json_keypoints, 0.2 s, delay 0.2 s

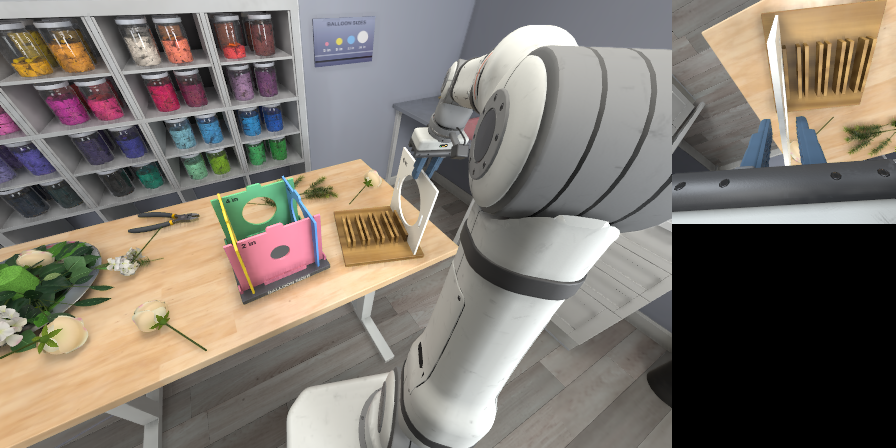R 520 -169 235, 24 3 -97, 1 100 3, 26. Camera 5 137 580, 72 -12 -69, -16 -99 0
{"arm": {"points": [490.7, -172.5, 351.1, 519.5, -192.3, 234.1, 520.1, -146.4, 235.5]}}

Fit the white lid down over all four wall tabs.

{"arm": {"points": [490.4, -173.0, 350.7, 519.5, -179.8, 234.1, 519.7, -159.8, 234.7]}}
